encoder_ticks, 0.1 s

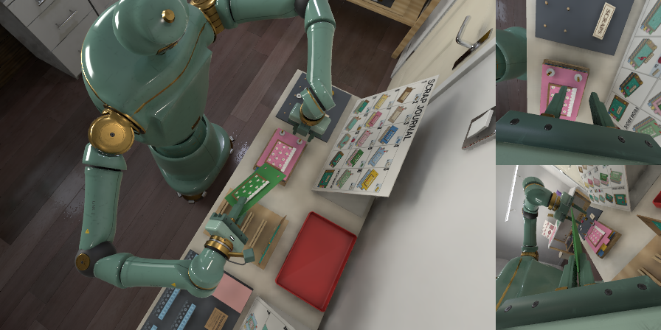R joints 71 66 -48 100 -59 83 134, 503 -211 201, -5 95 -30, 67 -19 -72, 8. L joints 125 23 -107 92 -102 96 -55, 551 92 124, 2 0 -100, 100 -2 2, 43. Torso joints 187. Base. Camera 577 -314 920, -16 27 -95, 87 50 0
2861,2798,1501,3189,1374,2998,3577,8,3474,2315,835,3100,883,3145,1421,43,187,0,0,2048

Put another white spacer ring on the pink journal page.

2854,2776,1492,3188,1400,2956,3683,0,3518,2274,868,3094,887,3152,1403,62,187,0,0,2048
